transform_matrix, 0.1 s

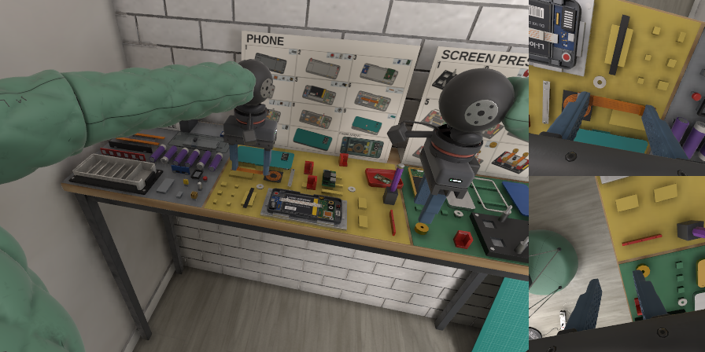R 661 167 103, 0 0 -100, 100 2 0, 40. L 764 527 48, 0 0 -100, -2 100 0, 66. Camera 190 362 488, 77 17 -62, 24 -97 3
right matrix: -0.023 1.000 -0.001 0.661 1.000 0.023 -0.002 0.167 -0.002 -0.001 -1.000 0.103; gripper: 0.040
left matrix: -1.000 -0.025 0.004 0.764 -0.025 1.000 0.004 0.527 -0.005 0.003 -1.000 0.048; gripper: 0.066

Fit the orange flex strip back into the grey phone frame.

left matrix: -1.000 -0.025 0.001 0.739 -0.025 1.000 0.001 0.481 -0.001 0.001 -1.000 0.051; gripper: 0.054
